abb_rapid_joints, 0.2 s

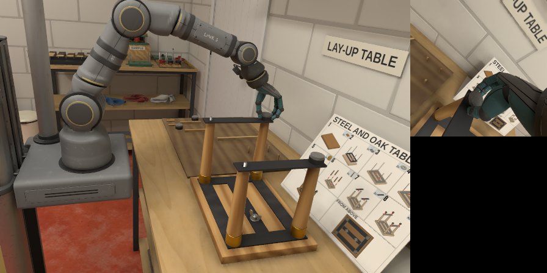R joints 7 21 5 89 -7 33 9, 593 -18 256, 0 0 -100, 99 -11 0, 27, tips 11 19 104, 19 59 105, 5 58 104. Torso joints 583. Base. Camera 119 -835 571, 30 87 -40, 95 -29 9
MoveAbsJ [7.0,20.6,5.4,89.3,-7.4,33.4,8.6], vmax, fine, tool0;
g_MoveTo 26.9;
Set_thumb [10.9,18.9,104.1];
Set_index [19.4,58.9,104.8];
Set_middle [4.8,57.8,104.4];
Set_torso [583.2];
Set_base [0.0,0.0,0.0];

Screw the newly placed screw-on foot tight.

MoveAbsJ [6.2,20.7,4.8,89.0,-8.2,33.7,10.2], vmax, fine, tool0;
g_MoveTo 12.6;
Set_thumb [14.2,27.9,102.1];
Set_index [18.5,54.9,103.8];
Set_middle [5.4,54.1,103.8];
Set_base [0.0,-0.1,0.0];
